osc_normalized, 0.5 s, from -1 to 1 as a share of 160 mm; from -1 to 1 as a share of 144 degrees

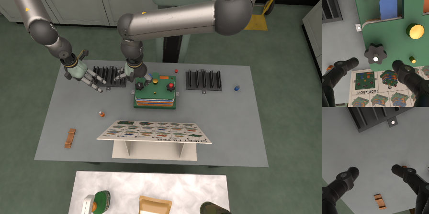R 358 -440 154, 1 0 -100, 33 95 0, 51, tips 0 -35 145, 23 102 129, 0 33 147, -23 102 130. L 371 -177 189, 0 0 -100, 22 98 0, 52, tips 0 36 145, 23 -101 131, 0 -34 146, -23 -102 129. Base. Camera 777 -79 906, -37 1 -93, -3 100 3

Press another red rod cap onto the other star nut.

[0.000, 0.000, 0.000, 0.000, 0.000, 0.000, 0.20, 0.000, 0.000, 0.000, 0.000, 0.000, 0.000, 0.000, 0.000, 0.000, 0.000, 0.000, 0.000, 0.001, -0.002, -0.159, 0.000, 0.000, 0.000, 0.17, 0.000, 0.000, 0.000, 0.000, 0.000, 0.000, 0.000, 0.000, 0.000, 0.000, 0.000, 0.000, 0.000, 0.000, 0.000]
